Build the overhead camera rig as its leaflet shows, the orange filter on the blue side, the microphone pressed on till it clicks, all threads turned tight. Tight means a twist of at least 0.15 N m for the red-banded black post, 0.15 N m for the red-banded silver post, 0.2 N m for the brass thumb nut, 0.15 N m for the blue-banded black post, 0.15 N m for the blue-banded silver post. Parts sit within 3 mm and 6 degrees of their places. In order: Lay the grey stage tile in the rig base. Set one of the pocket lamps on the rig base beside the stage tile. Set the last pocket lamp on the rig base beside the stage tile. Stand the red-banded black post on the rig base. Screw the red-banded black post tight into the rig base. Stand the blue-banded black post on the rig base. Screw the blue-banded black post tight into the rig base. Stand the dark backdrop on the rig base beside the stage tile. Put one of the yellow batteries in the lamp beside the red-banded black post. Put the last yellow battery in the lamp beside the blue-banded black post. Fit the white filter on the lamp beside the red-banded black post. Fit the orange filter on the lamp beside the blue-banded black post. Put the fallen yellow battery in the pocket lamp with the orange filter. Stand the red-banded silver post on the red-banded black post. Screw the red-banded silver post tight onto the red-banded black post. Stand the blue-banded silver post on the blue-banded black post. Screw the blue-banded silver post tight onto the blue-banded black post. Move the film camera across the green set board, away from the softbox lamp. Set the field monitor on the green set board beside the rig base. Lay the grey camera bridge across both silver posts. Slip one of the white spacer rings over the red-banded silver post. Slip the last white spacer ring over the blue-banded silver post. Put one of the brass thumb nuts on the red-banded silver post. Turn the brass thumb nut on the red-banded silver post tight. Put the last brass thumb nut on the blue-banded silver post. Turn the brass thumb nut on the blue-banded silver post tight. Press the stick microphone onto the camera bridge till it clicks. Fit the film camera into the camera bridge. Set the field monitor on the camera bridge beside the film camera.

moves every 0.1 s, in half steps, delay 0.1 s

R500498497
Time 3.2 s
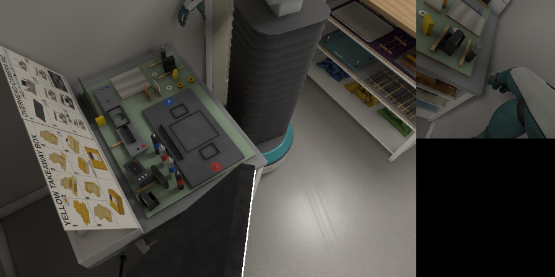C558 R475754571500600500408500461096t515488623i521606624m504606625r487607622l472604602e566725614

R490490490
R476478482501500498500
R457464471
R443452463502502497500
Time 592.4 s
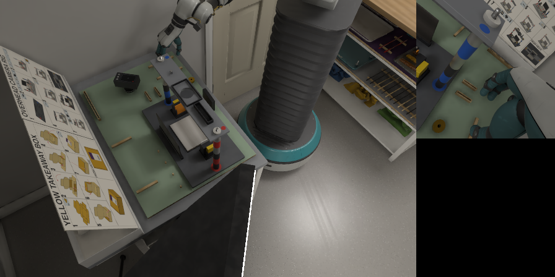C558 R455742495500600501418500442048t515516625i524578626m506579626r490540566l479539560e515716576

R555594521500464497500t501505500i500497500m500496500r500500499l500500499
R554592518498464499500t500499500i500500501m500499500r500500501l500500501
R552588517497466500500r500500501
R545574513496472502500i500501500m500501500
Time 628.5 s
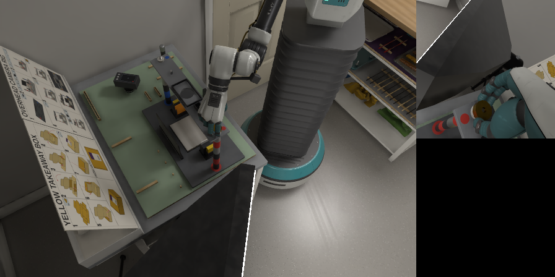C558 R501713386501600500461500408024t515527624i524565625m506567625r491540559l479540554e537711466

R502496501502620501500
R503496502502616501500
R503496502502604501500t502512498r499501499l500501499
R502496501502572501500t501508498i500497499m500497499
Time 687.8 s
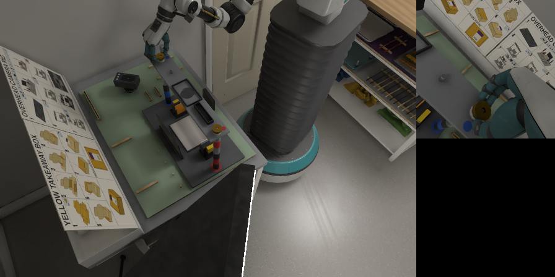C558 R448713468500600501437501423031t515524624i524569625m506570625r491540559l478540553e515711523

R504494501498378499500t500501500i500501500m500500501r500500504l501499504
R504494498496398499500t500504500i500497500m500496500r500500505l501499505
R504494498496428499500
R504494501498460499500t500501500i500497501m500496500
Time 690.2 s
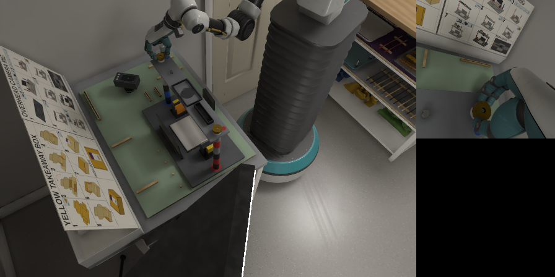C558 R448713468500600499400500504024t516527624i523566625m506566625r490543556l478542551e526709506

R504496501503580500500t501510497i500497499m500494498
R504496501502520501500t500503500i500499500m500498500
R504496501500460500500t500499500i500501500m500501500
R503496502498412499500t500497500i500503500m500503500
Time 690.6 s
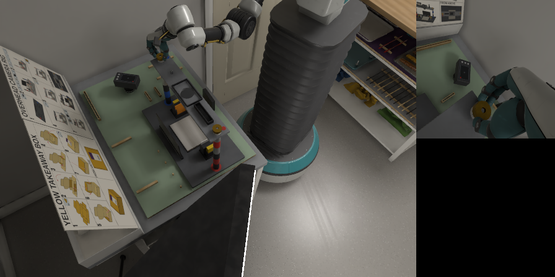C558 R448713467500600500415500553024t516527624i523566625m507567625r490543556l478542551e525701499

R504496501500388500500t499497500i500503500m500503500
R503496500499378502500
R503496500499378502500t500498500m500501500
R503496500499382502500t500499500r500500501l500500501
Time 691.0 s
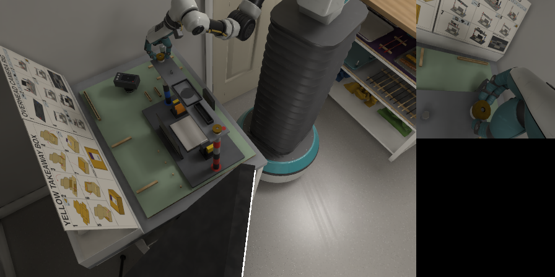C558 R449713468500600500401500487031t516524625i523569625m506570626r490543556l478542551e525711509

R503496500500384500500r500497503l500498504
R503496500498382499500t499500500m500501500r500498506l500499503
R503494500498378499500i500501501r500499504l501498505
R504494501498380499500r500500503l501500503
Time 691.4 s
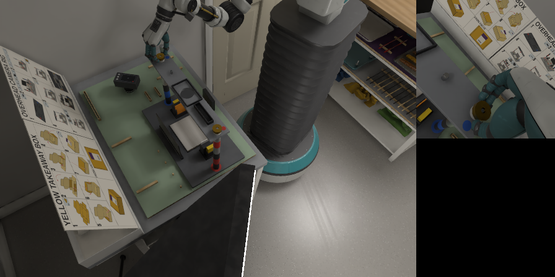C558 R448713468500600501442501419032t516523625i523570625m506570626r490541559l478540554e514711524

R504494501498382499500t500506500i500496500m500495500r500499505l501499505
R503496500497406498500t500504499i500498499m500498499
R504496498497438498500t501508499i500496499m500496499r500500501l500500501
R504496501498484499500t501512497i500495499m500495498r500500497l500500497
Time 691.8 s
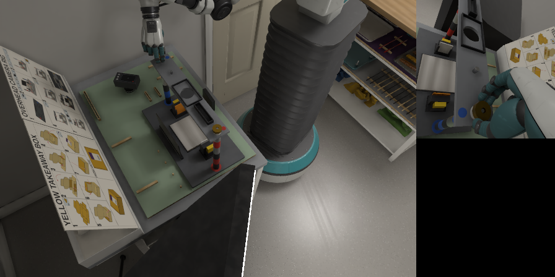C558 R448713468500600500515500401027t515526625i523568625m506568625r490540565l479539559e503699527

R504496501500522500500t500513497i499494499m500495499l501500497
R503496500500564500500t500513497m500495499r500500497l501501497
R503496500502598501500m499494498r500500497l501501498
R504496498500618500500l500500498
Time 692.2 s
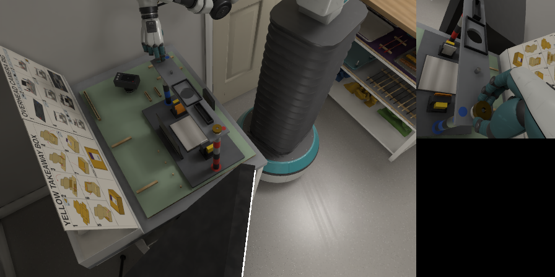C558 R448713468500600500507500400024t516528624i523566625m507567625r490540562l479539556e504701528

R503496500500622500500r500500497l500500498
R501496498500618500500i500495499l500500498
R501496498502618501500
R503496500502618501500r500501498l500501498
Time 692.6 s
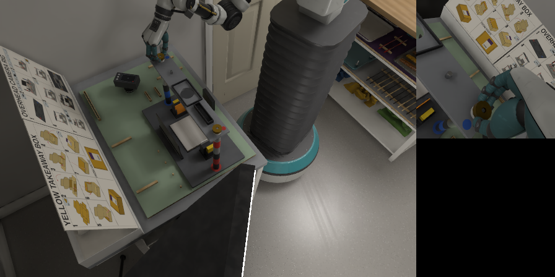C558 R449713468501600499432500426024t516528624i523566625m506567625r490540559l479540553e515712523

R503496500503620500500
R502496501503622500500
R502496501503622500500r499501499l500501499
R504496501503608500500
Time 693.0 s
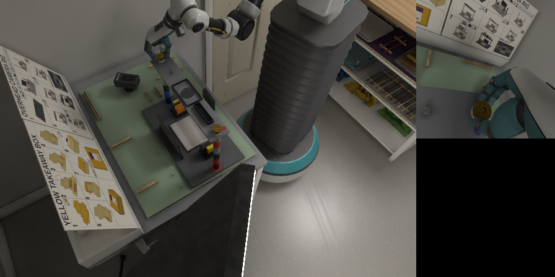C558 R448713468500600499400500500023t516528624i524565625m506567625r490541557l478541552e526710507

R504496501502590501500t501510497i499496499m500495498
R503496502502534501500t500504499i500498499m500498499
R504496501500470500500t500499500i500501500m500501500r501499501l500499500
R505496504500418500500t500497500i500503500m500503500
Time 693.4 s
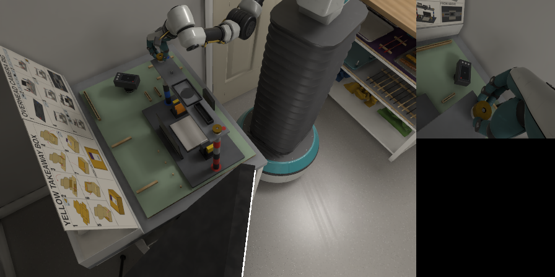C558 R448713467500600500416500554024t516527624i524566625m506567625r490541556l478542551e525701499

R503496502500394500500t499496500i500504500m500504500
R502496501500382500500m500502500
R501496498500378500500
R503496500499378502500r499500503l501500501
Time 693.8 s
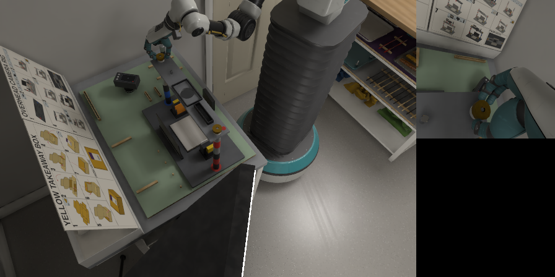C558 R449713468500600500400500492032t516523624i524569625m506571625r491540557l478541551e525710508

R504496498497382500500i500501500r500499504l501499505
R506496499498382499500r499501505
R506494499498380499500r500500505
R504494501498380499500r500501503l500500502
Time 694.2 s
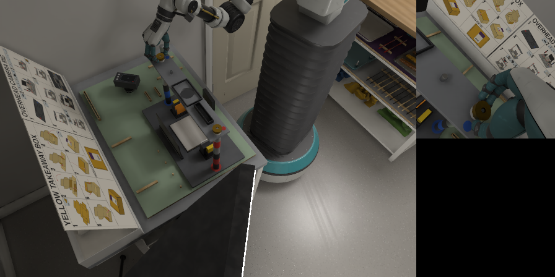C558 R448713468500600501439501421033t515523624i524570625m506571625r490540561l479540555e514711524

R503494500498380499500t500502500i500499500m500499500r500500503l500499504
R503494500498400499500t500505500i500496500m500496500
R504494498497430498500
R504494501498464499500t499501500i500496500m500496500
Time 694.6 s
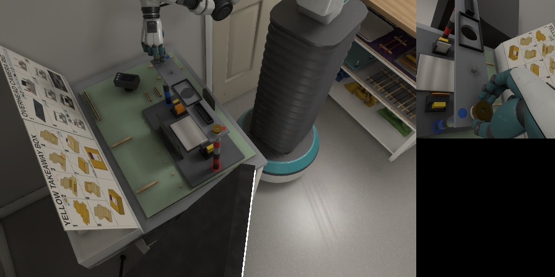C558 R448713468500600501513501401029t516525624i524569625m506569625r490540565l478539559e503700527

R504494501498486499500t499503499i499501500m500501500
Rt500508498i499500500m500499499r500500498l501501498
Rt500512497i499498499m500497498r500500497
R503496500t500509498m500497499r500500497l501500497
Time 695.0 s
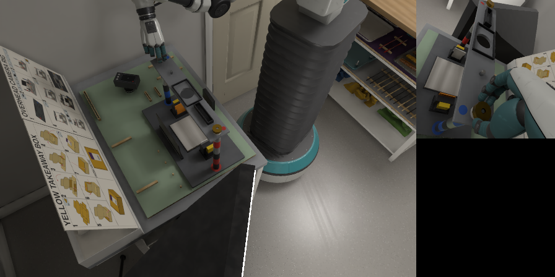C558 R449713468501600500529500404026t516526624i523567625m506567625r490540565l479539559e501696526

R504496498500504503500r500500497l501500497
R504496498500518503500t500509498m500497499r500500497
R504496498500542500500t500510498i500497500m500495499r500500497l500500498
R503496500500578500500t500512497r500500497l500500498
